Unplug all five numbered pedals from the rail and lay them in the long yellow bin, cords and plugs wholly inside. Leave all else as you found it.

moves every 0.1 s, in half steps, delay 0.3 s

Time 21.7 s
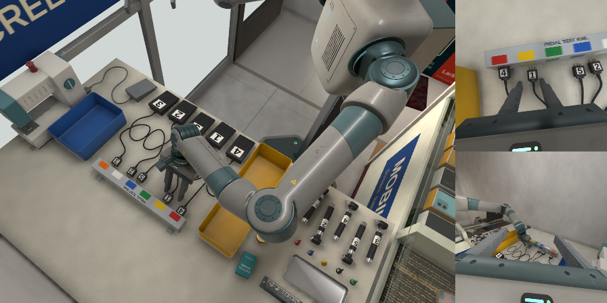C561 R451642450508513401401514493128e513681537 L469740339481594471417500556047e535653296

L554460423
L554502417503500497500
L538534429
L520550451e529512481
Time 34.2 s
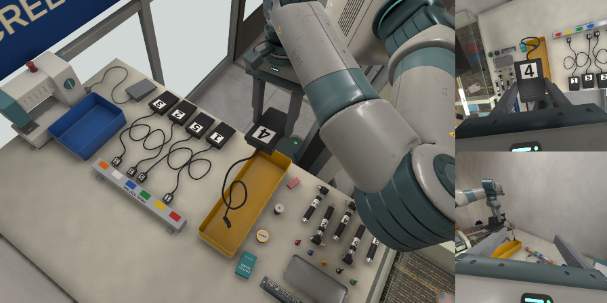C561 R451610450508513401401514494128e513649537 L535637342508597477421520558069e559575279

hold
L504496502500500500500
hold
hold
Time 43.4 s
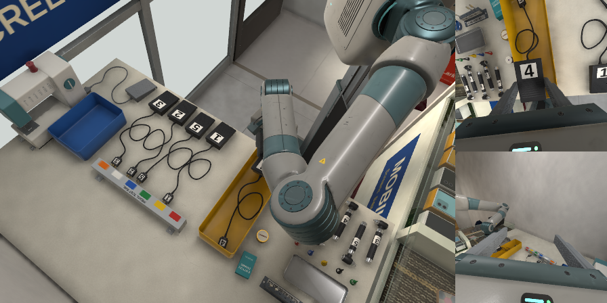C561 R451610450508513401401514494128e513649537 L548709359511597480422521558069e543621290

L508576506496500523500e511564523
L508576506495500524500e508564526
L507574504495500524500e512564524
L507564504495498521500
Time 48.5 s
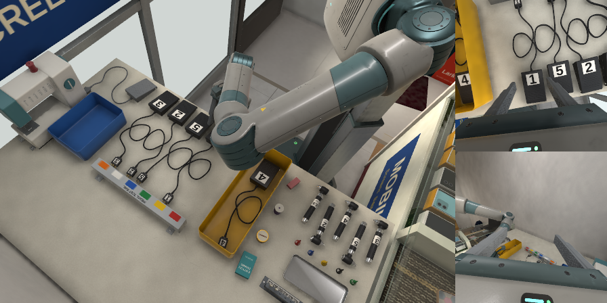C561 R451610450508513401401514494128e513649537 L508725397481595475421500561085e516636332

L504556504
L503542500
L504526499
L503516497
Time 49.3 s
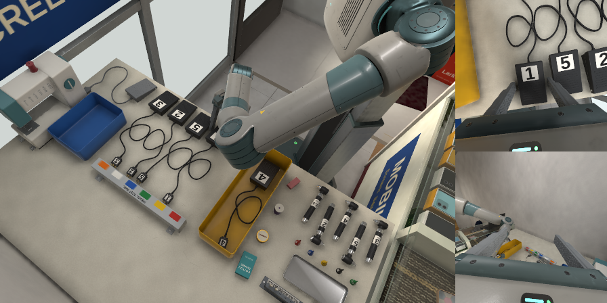C561 R451610450508513401401514494128e513649537 L509739400482595475420500559085e519645337

L501498499500500500460
L501498499500500500460
L501498499500500500490
L501496499500500500490
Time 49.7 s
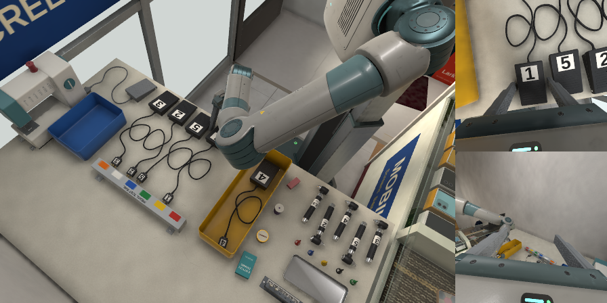C561 R451610451508513401401514494128e513649537 L509740400482595475420500559077e519646337

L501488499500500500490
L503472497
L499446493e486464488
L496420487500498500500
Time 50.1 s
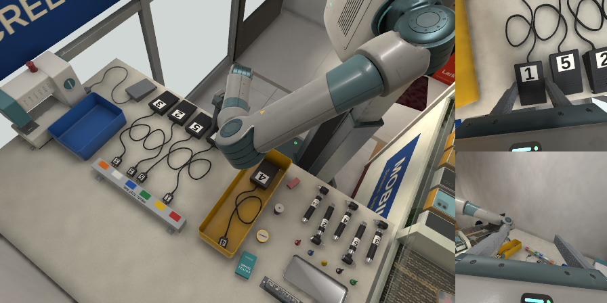C561 R451610451508513401401514494128e513649537 L509740400482595475420500559069e519646337

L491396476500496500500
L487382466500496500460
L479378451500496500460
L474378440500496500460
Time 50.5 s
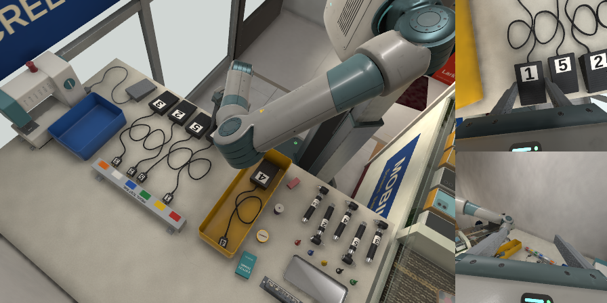C561 R451610451508513401401514493128e513649537 L509733399482595475419500559071e517642336

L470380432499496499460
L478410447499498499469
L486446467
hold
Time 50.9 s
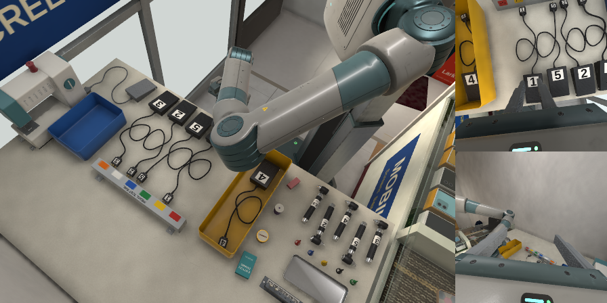C561 R451610451508513401401514493128e513649537 L505715393482595475418499558031e516630328

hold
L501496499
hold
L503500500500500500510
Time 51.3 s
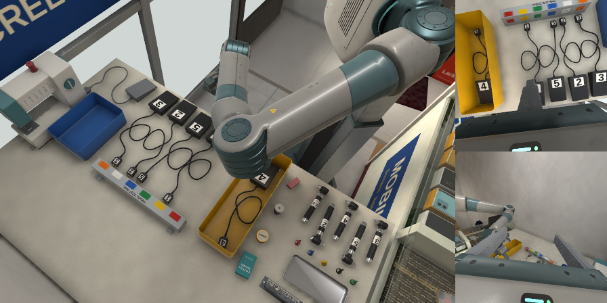C561 R451610450508513401401514494128e513649537 L502704386483595475418500557000e517621321

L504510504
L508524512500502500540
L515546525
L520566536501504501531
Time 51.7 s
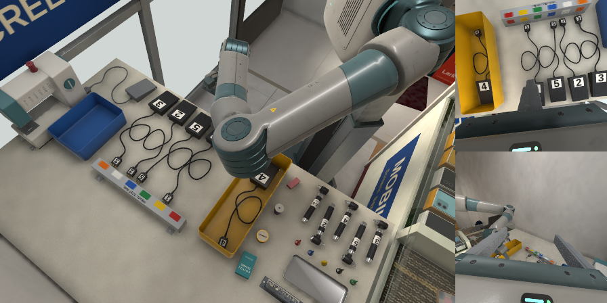C561 R451610450508513401401514493128e513649537 L502704386483595475418500557000e517621321

L523582545
L524584546501504501511
L520570539
L516550529
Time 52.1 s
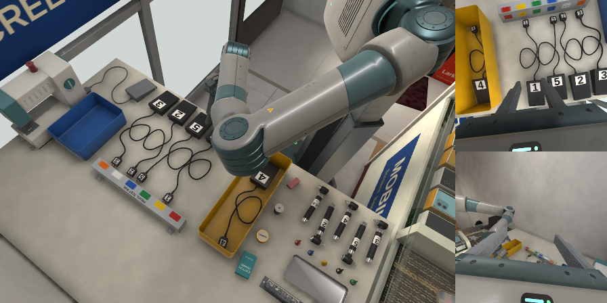C561 R451610450508513401401514494128e513649537 L504710390483595475418500558070e516625324

L509528516
hold
hold
L503500500
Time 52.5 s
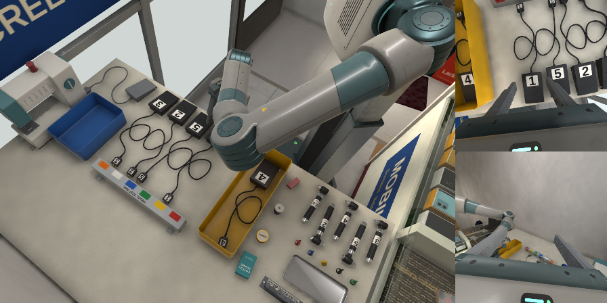C561 R451610451508513401401514494128e513649537 L506721396482595475419500559081e516634331

hold
hold
L506508503499502501503
L510518507499504501504
L515538513
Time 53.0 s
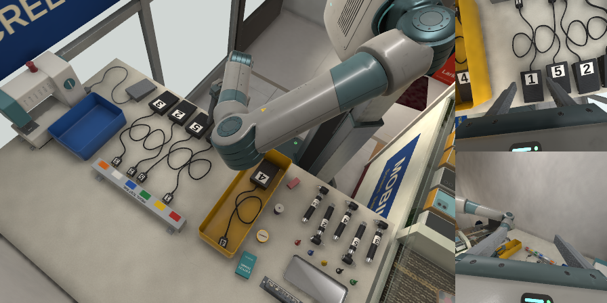C561 R451610450508513401401514494128e513649537 L507723397482595476419500559081e516636332

L516554515500504500500
L514566512500504500500
L508566506
L506556503
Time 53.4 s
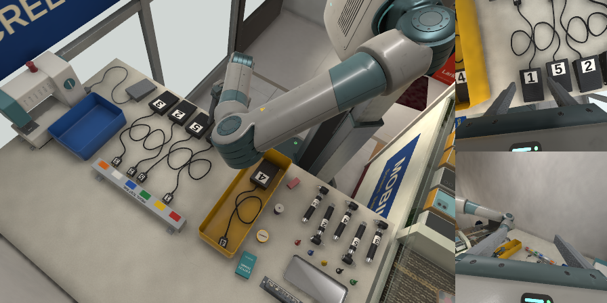C561 R451610450508513401401514494128e513649537 L508727399481595475420500560085e516638334

L504542499
L504526499
L503514500
L501506499
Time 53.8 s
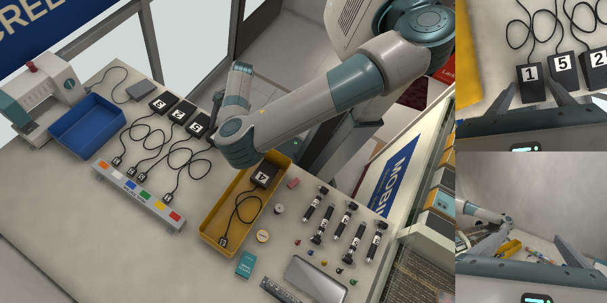C561 R451610451508513401401514494128e513649537 L509737400481595475421500561085e518644336

hold
hold
L503500497500500500460
L501498499500500500460
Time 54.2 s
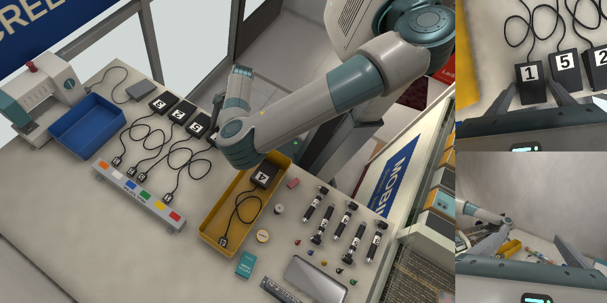C561 R451610451508513401401514494128e513649537 L509739400481595476421500562085e519646337

L501498499500500500460
L501498499500500500490
L501496499500500500490
L501488499500500500490
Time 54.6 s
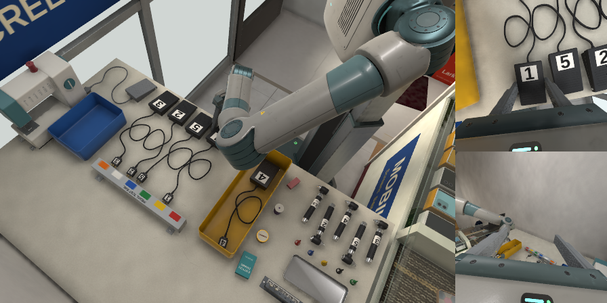C561 R451610451508513401401514494128e513649537 L509740400481595476421500562069e519646337

L501472499
L500446494500498500500
L496420487e482450484
L492396477500496500500e480432472
L487382466500494500500
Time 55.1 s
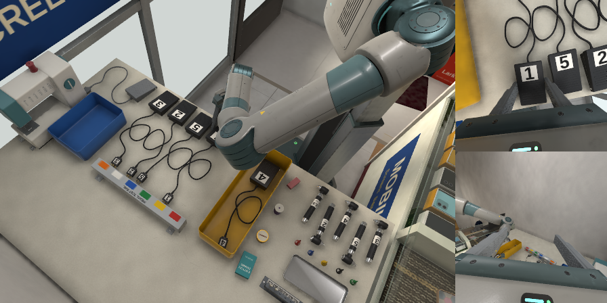C561 R451611451508513401401514494128e513649537 L509738400481595476421500562069e519645337

L479374451500492500500
L472374441
L468376434499494501500
L467380430
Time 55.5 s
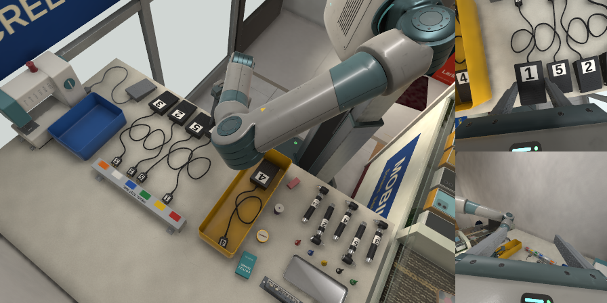C561 R451610451508513401401514493128e513649537 L507722396481595476420500560069e516636332

L466380428
L464378429
L467376432499498499500
L468374437
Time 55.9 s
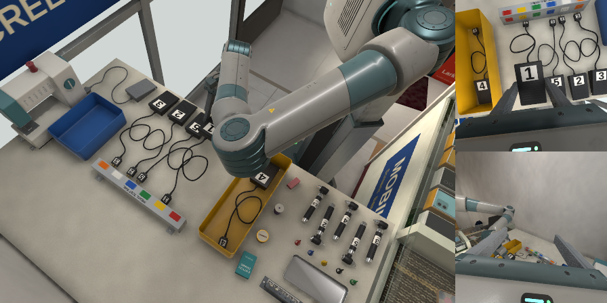C561 R451610450508513401401514493128e513649537 L502703386482595475418500557069e517623322

L472372444
L479370451
Re496498496 L489368459e524412464
L497368465e525412465
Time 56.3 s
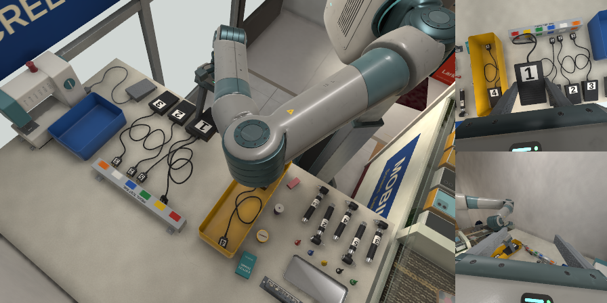C561 R451610450508513401401514494128e513649537 L497684376483595475418500557069e520609311

L511370465e528412471
L525376465499500499500e533394474
L541388462497500497500e541402467
L557398458497500494500e546416465
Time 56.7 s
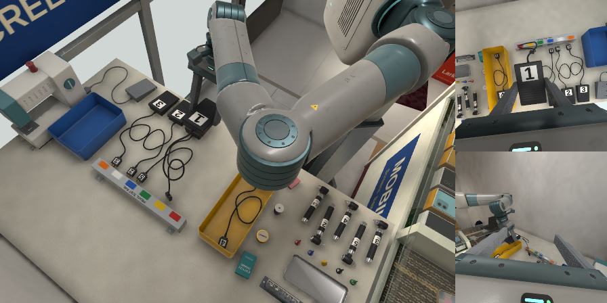C561 R451610450508513401401514493128e513649537 L494664369483595475418500557069e524595305

L572414451499500490500e555438457
L587430446499500487500e567434451
L600446437501500483500e577446447
L610460433499500479500e580464442
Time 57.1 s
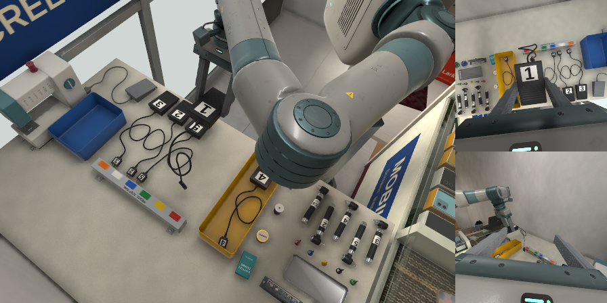C561 R451610450508513401401514493128e513649537 L500647364484595474418502557069e530580300

L613474430501502477500e583490439
L607484433501502477500e580506439
L598490438501502477500e573514446
L585494445499500479500e564514454
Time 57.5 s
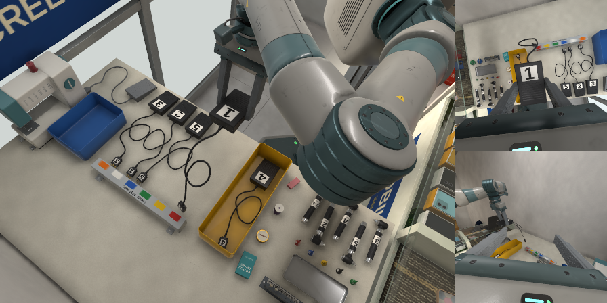C561 R451610450508513401401514493128e513649537 L515639354492596474418509557069e542571291

L572498454501500480500
L559498464500500486500
L545498475500500489500
L532498481
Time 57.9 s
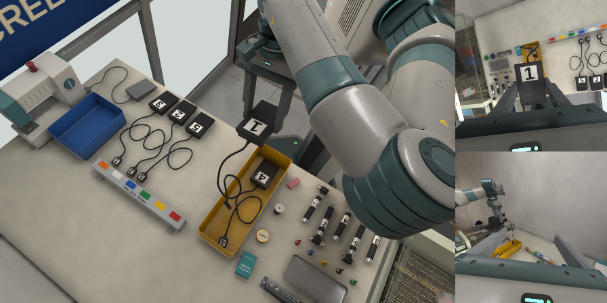C561 R451610450508513401401514494128e513649537 L530637345503597475421517558069e555572282

hold
L510498496500500497500
hold
hold
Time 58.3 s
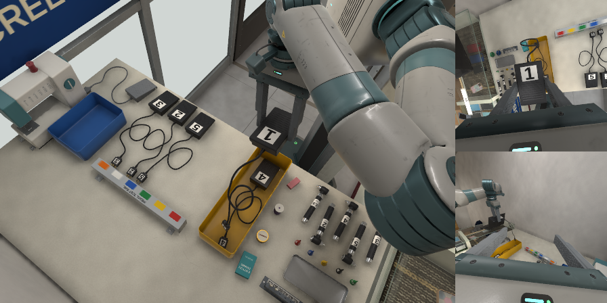C561 R451610450508513401401514494128e513649537 L537637340509597476422521558069e561574278

hold
hold
L503496500499500501500
hold
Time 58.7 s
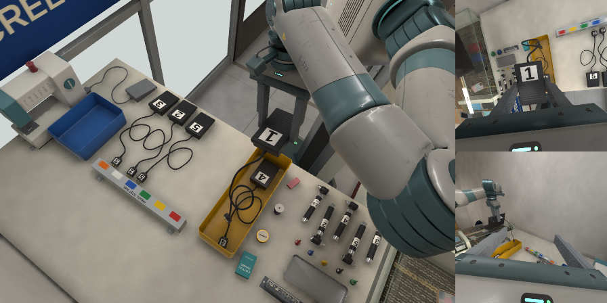C561 R451610450508513401401514494128e513649537 L537637340510597476422522558069e562574277

hold
hold
hold
hold
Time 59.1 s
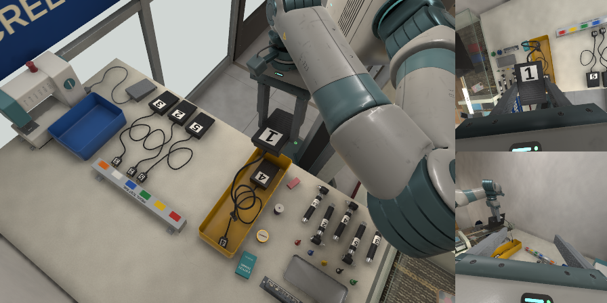C561 R451610450508513401401514494128e513649537 L537637340509597476422522558069e562574277

hold
hold
hold
L503498503
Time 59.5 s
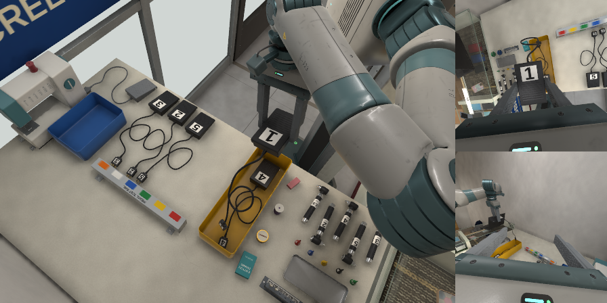C561 R451610450508513401401514494128e513649537 L537637340509597476422522558069e562574277

hold
hold
hold
hold
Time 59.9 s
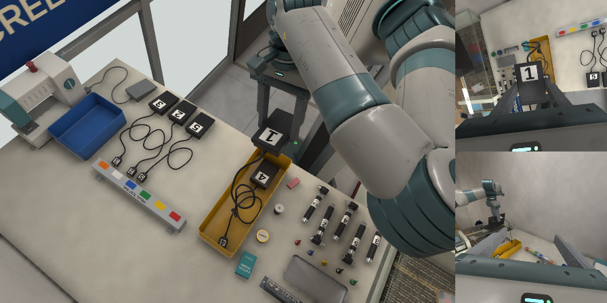C561 R451610450508513401401514494128e513649537 L537637340509597476422522558069e562574277

hold
L500510494
L495524489497500503500
L484548477493500504500
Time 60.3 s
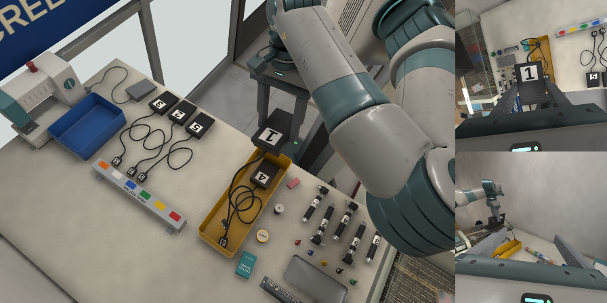C561 R451610450508513401401514494128e513649537 L537637340509597476422522558069e562574278

L470566465488500508500
L451572456484500512500
L438572451481500515500
L440580463481500515500e470538509
